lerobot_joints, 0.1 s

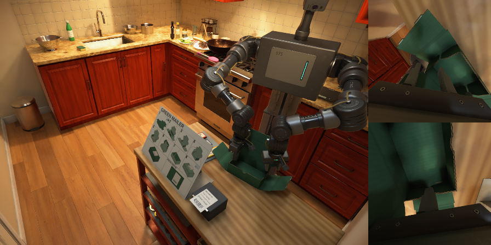R joints 80 6 -114 89 -64 -10 86, 470 -66 60, 1 0 -100, 100 -6 1, 0. L joints 85 11 -114 85 -71 11 16, 468 127 106, -25 4 -97, 51 -84 -17, 44. Torso joints 864. Base. Camera 1359 215 924, -66 -47 -58, -59 81 3
{"right_j1.pos": 79.7, "right_j2.pos": 6.4, "right_j3.pos": -114.3, "right_j4.pos": 88.6, "right_j5.pos": -64.1, "right_j6.pos": -9.9, "right_j7.pos": 85.8, "right_grip.pos": 0, "left_j1.pos": 85.4, "left_j2.pos": 11.1, "left_j3.pos": -114.5, "left_j4.pos": 84.9, "left_j5.pos": -70.7, "left_j6.pos": 11.2, "left_j7.pos": 16.2, "left_grip.pos": 40, "t1.pos": 863.5, "forward.pos": 0.0, "left.pos": 0.0, "turn_left.pos": 0.0}

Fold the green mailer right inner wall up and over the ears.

{"right_j1.pos": 79.0, "right_j2.pos": 6.4, "right_j3.pos": -114.6, "right_j4.pos": 87.9, "right_j5.pos": -63.4, "right_j6.pos": -10.0, "right_j7.pos": 85.2, "right_grip.pos": 0, "left_j1.pos": 86.3, "left_j2.pos": 11.3, "left_j3.pos": -115.4, "left_j4.pos": 83.7, "left_j5.pos": -71.3, "left_j6.pos": 14.7, "left_j7.pos": 35.3, "left_grip.pos": 40, "t1.pos": 862.3, "forward.pos": 0.1, "left.pos": 0.0, "turn_left.pos": 0.0}
